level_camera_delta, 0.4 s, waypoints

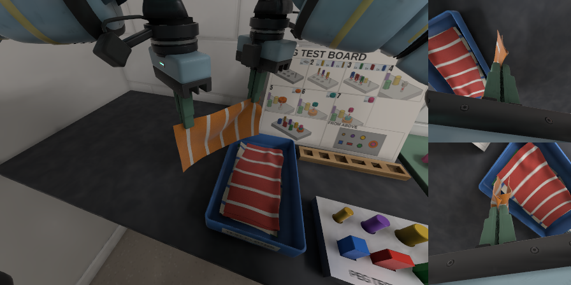R 99 168 350, -1 100 1, 58 1 -81, 2. L -54 168 244, 1 100 -1, -59 1 81, 2. Base. Head 6 43. Camera 362, 0 68 73, 100 0 0

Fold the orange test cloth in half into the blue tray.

R497500495500469500501 L531500460499470501501 B500500500 E500501
